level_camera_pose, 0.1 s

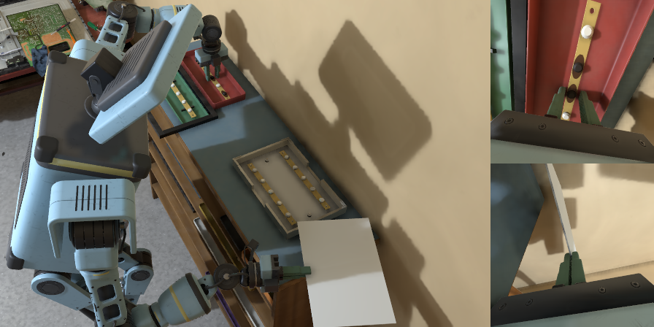R 187 1294 803, 100 -3 6, -3 -100 0, 2. L -93 1348 1672, 1 100 0, 89 -1 46, 27. Camera 1364, 2 74 68, 100 -2 0
R547823451600497506497400500002 L477837668501600500589499546027

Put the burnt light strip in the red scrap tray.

R547823451600496506496400500000 L477837668501600500589499546032
